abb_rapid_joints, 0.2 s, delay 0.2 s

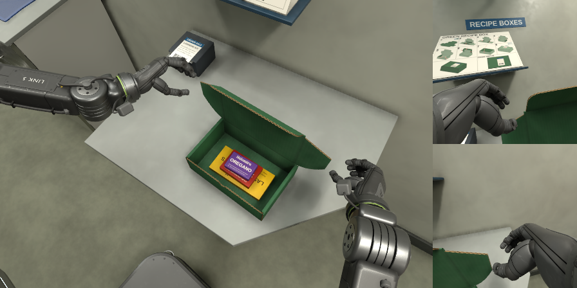R joints 28 36 -23 93 43 -50 59, 632 -213 203, 27 65 -71, 92 -39 0, 28, tips 13 19 104, 17 59 106, 3 60 105, -10 60 102, -23 62 91. L joints 60 62 -83 118 -15 -39 126, 570 158 273, 54 -53 -65, -83 -21 -52, 28, tips 13 -19 104, 18 -59 105, 3 -59 105, -11 -60 102, -23 -62 91. Torso joints 835. Base. Camera 329 -186 751, 30 35 -89, 65 -76 -8
T_ROB_R: MoveAbsJ [28.2,36.0,-22.9,92.7,42.9,-49.9,59.4], vmax, fine, tool0;
T_ROB_R: g_MoveTo 28.3;
T_ROB_R: Set_thumb [12.7,18.8,104.1];
T_ROB_R: Set_index [17.4,59.4,105.6];
T_ROB_R: Set_middle [3.3,59.9,105.4];
T_ROB_R: Set_ring [-10.2,60.3,102.3];
T_ROB_R: Set_little [-23.3,61.6,91.3];
T_ROB_L: MoveAbsJ [60.2,61.9,-83.0,118.5,-15.4,-39.1,126.4], vmax, fine, tool0;
T_ROB_L: g_MoveTo 27.7;
T_ROB_L: Set_thumb [12.8,-19.0,104.1];
T_ROB_L: Set_index [17.5,-59.2,105.0];
T_ROB_L: Set_middle [3.3,-59.3,105.4];
T_ROB_L: Set_ring [-10.8,-60.0,102.2];
T_ROB_L: Set_little [-23.4,-61.5,91.3];
Set_torso [834.9];
Set_base [0.0,0.0,0.0];

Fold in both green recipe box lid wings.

T_ROB_R: g_MoveTo 28.0;
T_ROB_R: Set_thumb [12.9,18.7,104.1];
T_ROB_R: Set_index [17.4,59.3,105.7];
T_ROB_R: Set_middle [3.5,60.0,104.5];
T_ROB_R: Set_ring [-10.3,60.5,102.3];
T_ROB_R: Set_little [-23.2,61.4,91.3];
T_ROB_L: MoveAbsJ [67.0,59.7,-88.1,105.4,11.9,-30.8,121.7], vmax, fine, tool0;
T_ROB_L: Set_thumb [12.8,-19.1,104.1];
T_ROB_L: Set_index [17.5,-59.3,105.8];
T_ROB_L: Set_middle [3.3,-59.5,105.5];
T_ROB_L: Set_little [-23.5,-61.5,91.3];
